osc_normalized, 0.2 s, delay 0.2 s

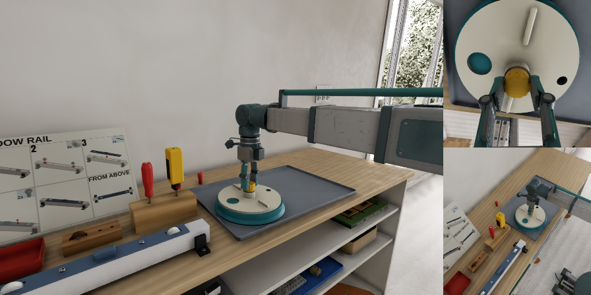R 747 11 89, 0 0 -100, 23 -97 0, 36. Base. Camera 191 469 397, 82 -52 -25, -54 -84 -1

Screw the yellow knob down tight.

[0.000, 0.000, 0.002, 0.000, 0.000, 0.091, 0.03, 0.000, 0.000, 0.000]
